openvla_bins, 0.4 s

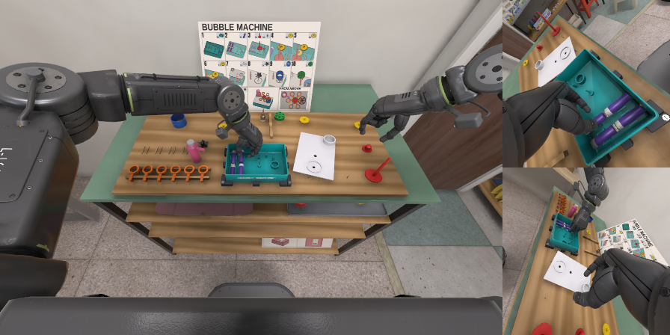R 290 -78 466, 0 58 82, -86 -42 30, 20, tips 12 17 104, 12 62 105, 6 37 62, -8 34 56, -18 33 50. L -19 -41 599, -30 55 78, -95 -19 -24, 7, tips 13 -25 105, 13 -54 105, 6 -37 57, -8 -35 51, -18 -33 47. Base. Head 0 54. Camera 522, 0 -58 -82

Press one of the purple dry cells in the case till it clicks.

128 128 128 128 128 128 63 128 128 128 128 128 128 128 128 128 128 128 128 128 128 128 131 132 139 128 144 114 23 128 128 128 128 128 128 128 128 130 128 130 130 128 128 128 128 128 128 128 128
